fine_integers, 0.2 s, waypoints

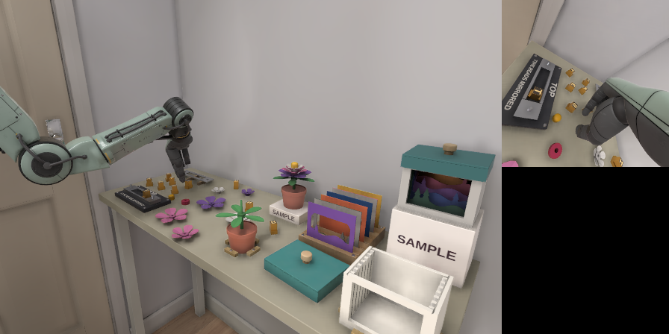R 603 -220 82, 9 -10 -99, 73 68 -1, 12, tips 19 35 148, 20 78 150, 8 52 87, -13 48 80. Base. Camera -236 -774 419, 90 32 -30, 33 -94 -1
60310,-21956,8232,12042,27702,-894,1152,1909,3457,14845,2039,7822,15006,774,5216,8716,-1336,4819,7975,0,0,0

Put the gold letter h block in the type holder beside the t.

63775,-26158,8249,13947,25965,-1612,1180,1907,3466,14850,1997,7761,14996,768,5229,8886,-1339,4818,7999,-1,0,0
